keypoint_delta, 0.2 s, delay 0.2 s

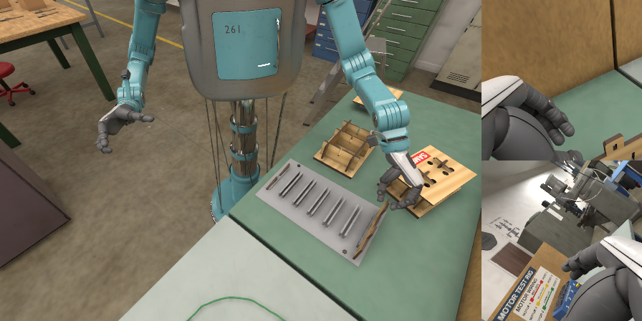R -274 360 421, 73 -16 -66, -66 4 -75, 96, tips 15 -12 123, 21 106 124, 4 106 125. L 377 544 334, -28 91 -30, -75 -1 66, 17, tips 15 -31 124, 21 -63 125, 4 -63 125. Base. Camera 1587, -2 74 67, 100 2 0

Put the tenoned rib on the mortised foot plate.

R500500500500500501500500500 L492549478497499500504499495t500501500i500500500m500499500 B500500500
